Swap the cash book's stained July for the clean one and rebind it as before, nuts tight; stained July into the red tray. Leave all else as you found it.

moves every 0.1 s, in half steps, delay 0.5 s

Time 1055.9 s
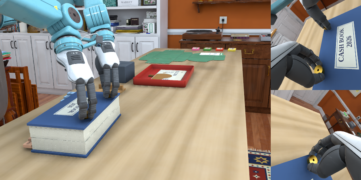C517 R472559405499600499535500406014t515533623i526562625m506563625e418487377 L482559444498600502457498590016t515467623i525437625m507435625e457486531

R498498498500510500500
hold
hold
R498498498500506500500
R498498498500512500500
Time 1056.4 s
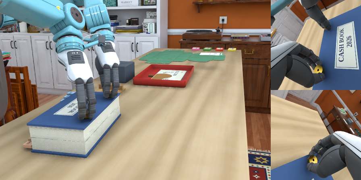C517 R472559405500600500528500404015t516533623i526562625m506563625e419488378 L482559444498600502457497590016t515467624i525437625m507435625e457486531

R497498496498514500500
R497498496498514500500i495483493
R497498496500510500500
hold
hold
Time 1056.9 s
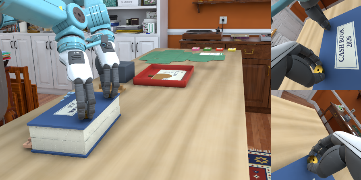C517 R472559405500600500523500403015t515533623i526562625m506563625e419488379 L482559444498600502458497590016t516467624i525437625m507435625e457486531

R498498498498508500500
R497498496498514500500
R497498496500514500500
R497498496500514500500
hold
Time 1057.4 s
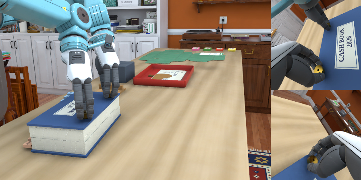C517 R472559405500600500515500401015t515533623i526561625m506563625e420489381 L482559443498600502458497591016t516467624i525437625m508435625e457486531

hold
R497498496500492500500t511526489 L503496504500504500500
R497498496500484500500 L503496504500512500500
R497498496500480500500 L503496504500520500500
R500498498500478500500e492486485 L502496502500526500500
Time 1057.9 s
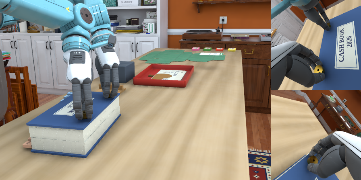C517 R472559405500600500506500400015t514533623i526561625m506563625e421490382 L482559443498600502458497591016t516467624i525437625m508435625e457486531

R500498498500478500500 L500496502498528500500
R500498498500480500500 L501496504498528500500
L500496502500530500500
L500498502500530500500t499475490i496518494m498515493
L498498502498524500500e503512495
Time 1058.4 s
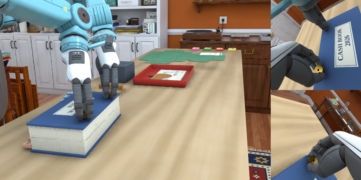C517 R472559405500600500515500401015t515532623i526561625m506563625e420490380 L482559444498600502465497594016t517467624i525436626m507435625e457488532

L498496502500518500500t496475490m499513494
L500496502500510500500t495476490
Rt505527489
L498496502500502500500t493476490
hold
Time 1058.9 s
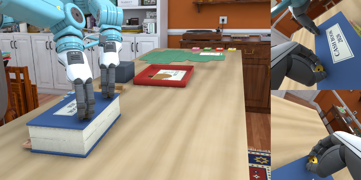C517 R472559405500600500527500404015t518532624i525561625m506562625e419488378 L483559443498600502491498600015t522467624i524435626m506437625e458495532

hold
L500498502500508500500t492476489
L500498502500514500500
L500498502500514500500
L498498502500514500500
Rt504527488m501491496 L496496503500510500500
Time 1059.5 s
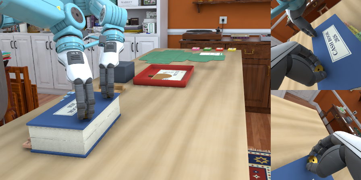C517 R472559405500600500527500404015t518532624i525561625m506562625e419488378 L483559444498600502498498600016t521466624i523434626m505438625e459496532

Lt499477491i498521493m500511495
hold
hold
Rt502514495i497491497m500495498 L498498500500490500500t499481493i499517494m501508496
Rt500501500i500500501m499500500 L496498503500478500500t498485495i499515495m501506497
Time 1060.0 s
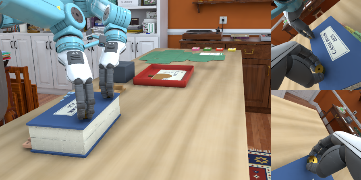C517 R472559405500600500527500404015t518532624i525561625m506562625e419488378 L483559444499600501508499600015t514466623i523434626m505439625e459498531

Rt500499500i500501500m500501500 L496496503502472500500t498487496i499513496m501505498
Rt500499500i500502500m500502500 L496498503502470500500t498489497m500505498
Rt501499500m501502500 L496498503500470500500t499490497i499511497m500505498
R500500500500498500500t501499500i500503500m500503500 L498496502500472500500t501491497e494468501
R498500500500488500500t500494500i500507500m500507500 L498498502500476500500i498510497
R498500500500476500500t499493500i499507500m500506500 L498498502500482498500t503492498
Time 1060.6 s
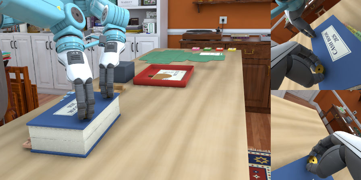C517 R472559405500600500527500404017t517531624i525562625m506562625e419488378 L483559444499600501500499600015t513467624i524435626m506438625e459497532

R500498502500462500500t498495500 L498498502500488500500t504492498
R500498500500452500500e483484470 Lt505493498
R498500500500448500500t499500500
R496500501500450500500
R498498500500458500500 Lt506492499
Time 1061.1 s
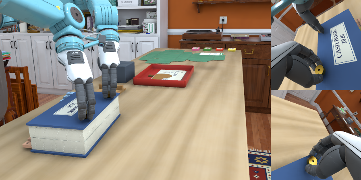C517 R472558405500600500530500405025t517527624i525566625m506567625e418488377 L483559444498600502475498597016t510467623i525436626m507437625e457490532

R500498500500470500500t500502500i500497500m500498500
R500500500500484500500t500508500i500491500m500492500 Lt507492499
Rt500504500i500497500m500498500
R500500500t500505499i499498499m500498499 Lt508492498
Rt499500500i500497500m500498500
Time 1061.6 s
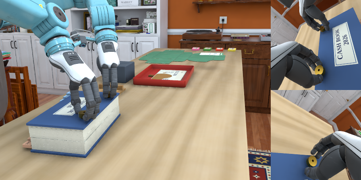C517 R472558405500600499567500425034t515522624i524571625m506571625e414485369 L482559444498600502470498595016t510467623i525436626m507436625e457489532

Rt499503500i500496500m500496500 Lt508492498
Rt500498501
Ri499500500m500496500
Rt501504499i499498499m500499500 Lt508491497
Rt501509498i499495499m500498499
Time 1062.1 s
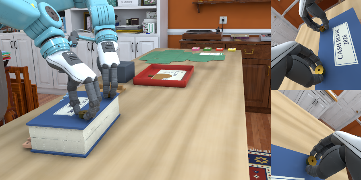C517 R472558404500600499577500436024t516527624i524566625m506567625e412484365 L483559444498600502470498595016t511467624i525436626m507436625e457489532

Rt501512497i499494498m500498498
hold
Rt501511497i499493498m500497499
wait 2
R500498500
Rt500507499i500494499m500499500
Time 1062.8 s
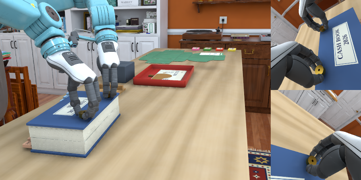C517 R472558404500600499577500436018t515530624i523563625m506561624e412485365 L483559444498600502470498595016t512468623i525436626m507436625e457489532

hold
R498498500
Rt501507498 Lt509491498i497510497m499506497
hold
Rt501513496i498492497m500496498
R500500500t502520493i497488496m500493497
Rt502522492i497487495m499492496
R500500500t502523492i498486495m499492497
R500500500500504500500t502521494i498486496m500493498
R500500500500510500500t503521493
R498500500500518500500
R498500500500526500500e511500521
R498500500500530502500
R498500500500532500500t505524492i498486495m499491496
R498500500500530500500t507527490i498485494m499489495 Lt508490497m500504498
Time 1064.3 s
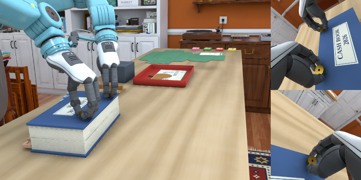C517 R472558404500600499576500435016t515530624i524562625m506560624e412485365 L483559444498600502470498595017t513468624i524436626m506437625e457489532

R498500498500524500500t508530488i497484493m499487494
R498500500500514500500t510529488
hold
Rt512529488
hold
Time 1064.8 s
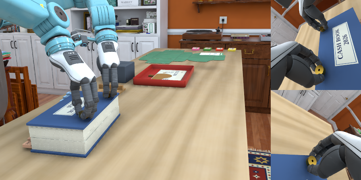C517 R472558405500600500559500419016t512530624i524561626m507561625e415485370 L483559444498600502470498595017t513468624i524436626m506437625e457489532

hold
R498500498500508500500
R498500498500514500500t513529488i496484494
R500500500500516500500
R502500500500514500500e506498515
Rt514529488i496482493
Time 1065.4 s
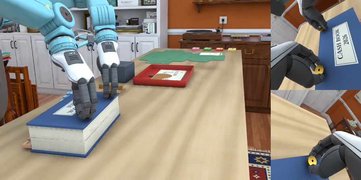C517 R472558405500600500550500413015t511531624i525561625m507561625e416486373 L483559444498600502470498595017t513468624i524436626m506437624e457489532

R500498500500504500500
hold
hold
R502500500500494500500t515524491i497485495m499492496 L500498502500504500500
R502500500500484500500t515520493i498487495m499494497 L500498502500510500500
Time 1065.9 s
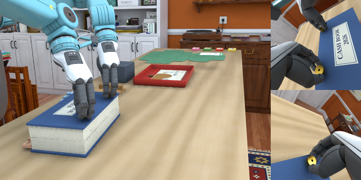C517 R472559404500600500541500409014t511531624i524562625m507559624e417487375 L482559444498600502470498595017t513468624i524436626m506437624e457489532

R502500500500480500500t513518495i498488496m499495498 L500498502500512500500
R502500500500482500500t511515495i498488496m499497498 L500498502500512500500
R502500500500490500500t509514496i497489497m500499500 L500498500500508500500t506491498i498510497m500504499
R502500502500496500500t508513496i497490497
Rm500501500 Lm500503500
Rt506509498i498492498 Lt504493498i499507498m500502499
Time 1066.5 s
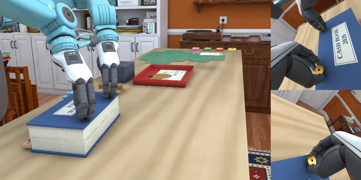C517 R471558404500600500546500411015t513531624i524562626m506559624e416486374 L483559444498600502474498596017t514468624i524436626m506437624e457490532

Rt502503500i500497500 L498498502t502498499i500502499m500501499
Rt500499500i501500500 Lt500501500i500499500m500499500
Ri500501500m500501501 Li500499500m500499500
Rt501499499i500502499m500502500 Lt500502500i499499500m500498500
Rt501498500i500503500m500503500 Lt500503500i499498500m500498500
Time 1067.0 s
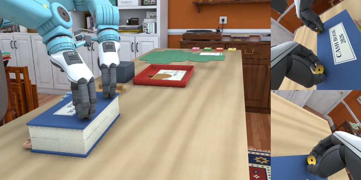C517 R471558404499600499554500416016t514530624i524563626m506559624e415486372 L483559444499600502480498598017t515469624i524436626m506437625e458492533

Rt501495500i500507499m500508500 Lt500506500i499494499m500494499
Rt502488500i500511500m501515501 Lt500511500i500489499m500489500
Rt501488500i499512500m501516501 Lt500512500m500489500
Rt501493500
Rm500504500
hold
Ri500500499
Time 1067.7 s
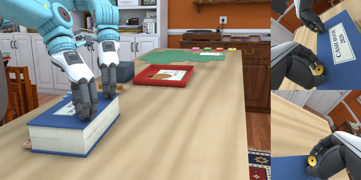C517 R472558405500600500554500416027t514525624i524569626m506565624e416486372 L482558444498600502479498598029t515474624i524429625m506431625e458492533

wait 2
L500498500
L500496500t501503500i500498500m500497500
R500494500 L500486500t501506500i500494500m500494500
R500488500t500497500i500503500m500503500 L498476502e496482501
R498480498t500494500i500506500m500506500 L496464513
R495472497t500497500i500502500m500503500 L492456526500496500500
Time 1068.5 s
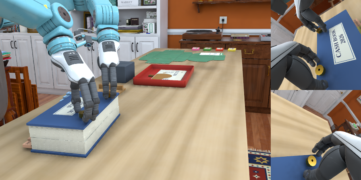C517 R472558405499600500554500416048t515515624i523578625m506578625e416486372 L482558444499600502479498598048t515484624i524422625m506422625e458492533

R486464490t500494500i500506500m500506500 L488456540500486502500t500507500i500494500m500494500
R475460480500496500500t500489500i500510500m500510500 L485462547499476504500t500511500i500490500m500489500
R465460469502488498500t500489500i500511500m500511500 L484474543497460507500
R460466466505478495500t500492500e446472437 L487482534497448509500e473458532
R463478467507464493500 L488488528496440511500
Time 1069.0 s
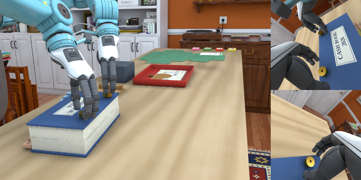C517 R472556404500600499554500416053t515513624i524581625m506581625e415484371 L482553445499600502479498598059t515490624i524416625m506416625e457488534

R468486473509454493500 L490492528493436509500
R470490476511448492500 L490494528493436509500
R470490476513448492500 L490492528493436507500
R472490478513450492500e413520430 L490492526491438505500
R475492480513452494500 L489494524491442505500
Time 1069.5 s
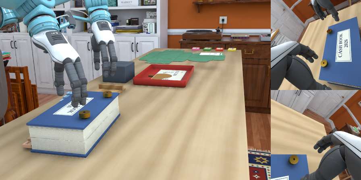C517 R465546398502600501561500421078t515501624i524593625m506593625e406478361 L478545456494600499453498588079t515500624i524406625m506406625e450480545

R481494485510464497500 L491494520493456505500
R488496488508476499500 L494496511496472503500
R495498495504488499500 L499498506498486500500
L500500502
hold
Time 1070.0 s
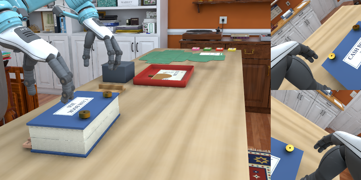C517 R457543393506599512588500452080t515499624i524594625m506594625e385481340 L476543462491599489415498552080t515501624i524406625m506405625e445475551

hold
hold
hold
R500502500
hold
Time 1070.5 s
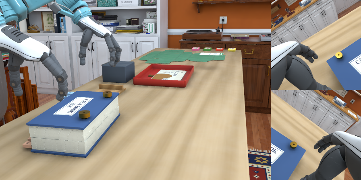C517 R454542390505598520597500475080t515499624i524594625m506594625e376485334 L474542466494598481403499525080t515501624i524406625m506405625e445474552

R500502500
hold
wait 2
Lm500501500
Lt500503500i498496500m499512499
Lt500507500i495492500m499539482
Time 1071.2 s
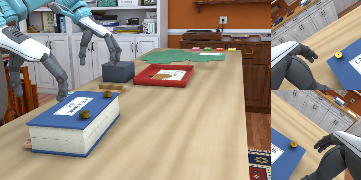C517 R454542390505598520597500475080t515499624i524594625m506594625e376485334 L474542466494598482403498526080t515501624i524406625m506405625e445474551

Lt500509499i493490499m499546463
Lt500508499i493493498m500532457
Li498497499m501513472
Li498500500m501503489
Li499498499m501502493
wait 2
Lm500500499
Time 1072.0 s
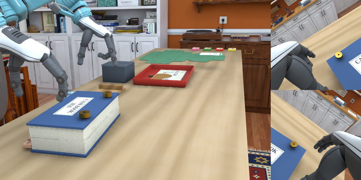C517 R454542390505598520597500475080t515499624i524594625m506594625e376485334 L474542466494598482403498526071t515510623i517395624m505453590e445474551

hold
Ri500501500m500499500
Rt500497500i498504500m499488499
Rt500493500i495508500m499462482
Rt500491499i493509499m499455463
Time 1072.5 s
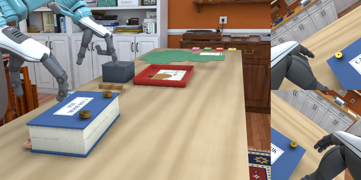C517 R454542390505598520597500475080t515499624i524594625m506594625e376485334 L474542466494598482403498526072t515512623i515395624m506457574e445474551

Rt500492499i494507499m500468457
Ri498503499m500488471
Ri498501500m501496486
Rm501498493
hold
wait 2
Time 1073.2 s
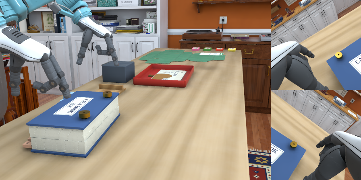C517 R454542390505598520597500475071t515490624i517604624m505547590e376485334 L474542466494598482403498526072t515512623i515395624m506457574e445474551

R500502500t500503501i500497501 L500502500i500502501
R500508500504500499500t500511502i500489502 L498508498496500501500t500494502i500512502e500502500
R498518500510500498500t500516501i500484501 L498518498490500503500t500489502i500517502e501512506
R498532500517500495500i500486500 L496534499483500505500t500489501e503534522
R498544502523500492500t500509500i500496500 L496546499477498506500t500489500i500503500e505548530
R498550502527500492500t500503500i500496500 L494552499473498506500t500491499i500503499e503558532
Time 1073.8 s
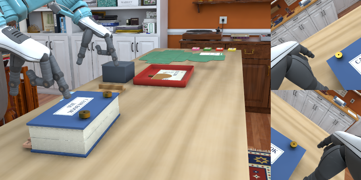C517 R454542390505598520597500475072t515488623i515605624m506544574e376485334 L474542466494598482403498526072t515512623i515395624m506457574e445474551

R498548502525500492500t500503500i500496500 L494550499472500504500t500501500i500502500e499560535
R496538501519500495500t500506500i500492500m500500498 L496538499478500503500t500497501i500509500m500500498
R496526501514500498500t500499500i500499500m500500501 L496526499486500504500t500496500i500502500m499500500
Rt500500499m500500501 L498512498t500495500i500503500m499500500
R500504500t500499500i500503500 L500504500498500500500t500503499i500497500m500500501
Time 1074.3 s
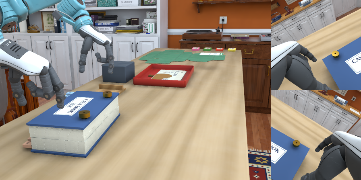C517 R453549390508595531597500475047t515504624i515589625m506544574e373491332 L473548465491595470403499525051t515499625i515411626m506457574e445481555

Lt500499500i500498500
hold
hold
hold
R500508502 L498508498
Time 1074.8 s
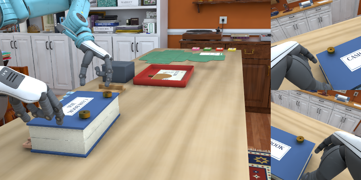C517 R453557391511588546597501475042t515507624i515584625m506543574e369498329 L472557464487589455403499525042t515493625i515416625m506457574e445491560

R503518504500500498500 L498520498500498500500
R503532506 L495532497
R501538506 L495538495
R501534506 L495534495498500498500
R501524506 L497526496
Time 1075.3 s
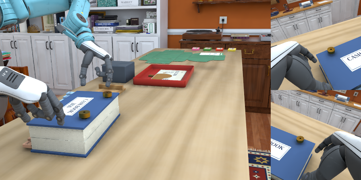C517 R453557391511588545597501475042t515508625i515586625m506544574e369498329 L472557464488588455403499525042t516492625i515414625m506457574e445491561

R501514508 L499514496500498500500
R503506508 L499506494
R503504508 L497502490
R502500512 L494502489e508494487
R500500516 L494500485
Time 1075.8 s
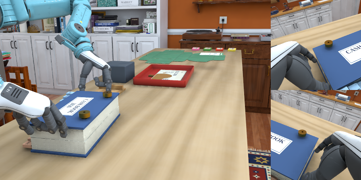C517 R454565393512588545597500475042t515508625i515586625m506544574e371503330 L471565462489588454403500525042t516492625i515414625m506457574e447497559

R499500518 L491500481t502501500i500501500
R499500522502498500500 L489500479m500500499
R500502526t506499500 L487502478
R500502526 L486502476
Rt508499500 Lm500500499
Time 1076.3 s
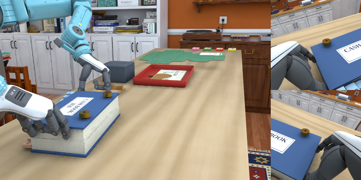C517 R454567395512588545597500475042t513508624i514586625m506544574e373504330 L470567461489588455403500524042t513492625i515414625m506457574e449498557

R502500524i504498501 L488500477
R502498524t510499501e513494504 L488498477
R502492524i505497501 L488492477
R502484524t511499501 L488484477
R500476526t512499501 L489476479
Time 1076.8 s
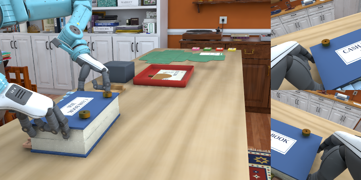C517 R454567396513589544596500473042t509509624i512587625m506544574e375504331 L470567460491589456402500521042t508492624i512413625m506457573e450497554

R500470526t513499501i506497501 L489470479
R502468526t512499501i505498501 L489472481
R502474524t508500500i504498500m500500499 L489474479
R500480524t507500500i503498500
Rm500500498
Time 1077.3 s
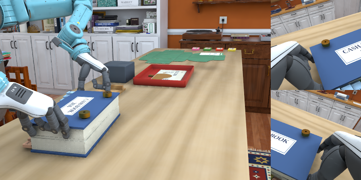C517 R454566396512589544596501472042t509509624i512587625m506544574e375503331 L470566459490589456402499520042t506491624i512412625m506456573e450497554

Rt507500501 Li503505501
L489488481
R502488524 L491488481
R509488521 L499488478
R521488519 L511488476494510499500e504488489
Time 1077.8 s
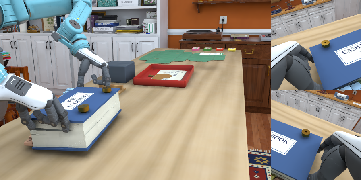C517 R454562396512589544596501472042t508509624i512588625m506544574e375501331 L470562459490589456402499520043t506491624i512411625m506456573e450495555

R535488515503494495500 L526488472
R547488513 L540486468496512499500
R556490510505494495500 L549488466
R562488507 L553484466
R560486509503494495500 L553484466494510499500e514486461
R560484509503496495500e544488524 L555484465
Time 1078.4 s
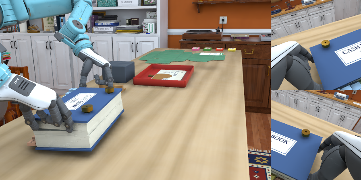C517 R457562395512589544596501472041t507510624i512589625m506544572e376501331 L473562459490589456402499521043t506492624i512411625m506456573e450494554

R562484507e542486526 L555484463495510497500e515494465
R562484507503496493500e540490526 L555482463495510497500e515502463
R558484507 L551482466496510499500e514504461
R554484510503496495500 L548484466e513510466
R544484511 L534484469493508497500e510512474
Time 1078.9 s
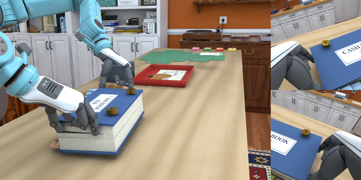C517 R471563392512589544595502470041t508510624i512589625m506544572e384500335 L489563455488589457403498523043t507492624i512412625m506456573e453491548

R531484516 L520484473493508497500
R517484518
R507482521
L491484481
hold
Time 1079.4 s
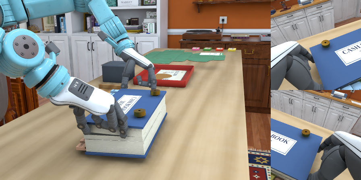C517 R486563388512589544595503468041t508510624i512589625m506544572e394498341 L505563451486590458403497526043t508492624i512412625m506456573e456492539

hold
hold
B500501500
B500510500
B500525499
B501538498
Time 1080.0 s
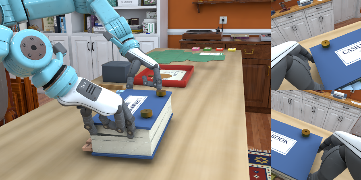C517 R488563388513589544595502468041t508510624i512589625m506544572e396498343 L508563450486590458404498527043t508493624i512412625m506456573e457493537

B501545498
B500543499
B500532499
B500515499
hold
hold
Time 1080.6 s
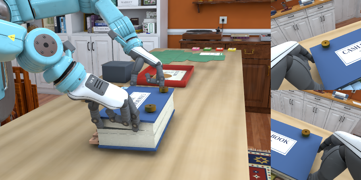C517 R492563399513589544595502468041t508510624i512589625m506544572e398498352 L511563461486590458404498527043t508493624i512412625m506456573e460493546

B500499500
B500502500
B500504500
B500504500
B500504500
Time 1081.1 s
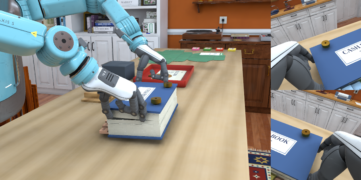C517 R495563409513589544594502467041t508510624i512589625m506544572e403498366 L515563472486590458404498527043t508493624i512412625m506456573e465493559

B500504500
B500505500
B500506500
B500506500
B500507499
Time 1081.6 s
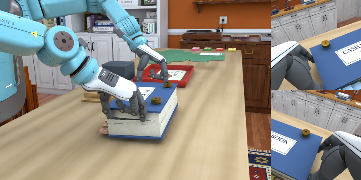C517 R495563410513589544594502467041t508510624i512589625m506544572e403498366 L515563473486590458404498527043t508493624i512412625m506456573e465493560

B501507499
B501507500
B500508500
B500509500
B500509500
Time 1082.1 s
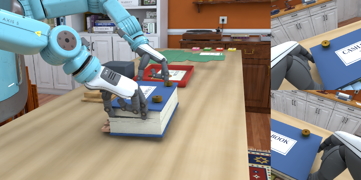C517 R496563413513589544594502467041t508510624i512589625m506544572e403498369 L516563476486590458404498527043t508493624i512412625m506456573e466493562

B500509500
B500509499
B500509499
B500510499
B500510500
